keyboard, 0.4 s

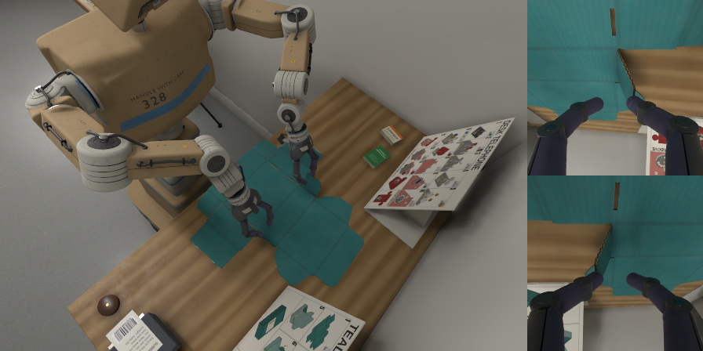R 71 833 270, 48 84 -27, 62 -10 78, 25, tips 0 -21 145, 0 21 147. L 213 833 442, 35 84 -42, 66 10 74, 25, tips 0 21 146, 0 -21 147. Base. Camera 1755, 7 88 47, 100 -8 0

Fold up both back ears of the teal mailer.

R> d16 r4 w19 i8 q3 l7 x5 thumb 0 -4 2 L> a16 r3 s20 k9 e3 j7 x5 thumb 0 4 1
